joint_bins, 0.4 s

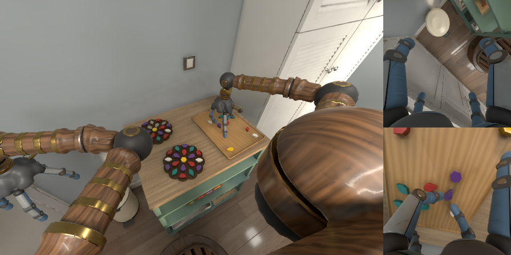R joints 80 88 -102 101 86 -79 -40, 595 -568 54, 0 0 -100, 48 88 0, 29, tips 0 -24 179, 143 0 160, 0 24 179, -144 0 160. L joints -45 79 88 116 -81 -97 20, 604 328 120, 0 0 -100, 0 -100 0, 195, tips 0 110 179, 110 0 179, 0 -110 179, -110 0 179. Torso joints 348. Base. Head -32 46. Camera 105 -47 714, 59 -37 -72, -53 -85 0

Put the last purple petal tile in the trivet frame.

128 126 127 128 126 129 132 38 128 128 128 128 128 128 128 128 128 128 128 128 128 128 128 128 128 128 128 255 128 128 128 128 128 128 128 128 128 128 128 128 128 128 128 128 128 128
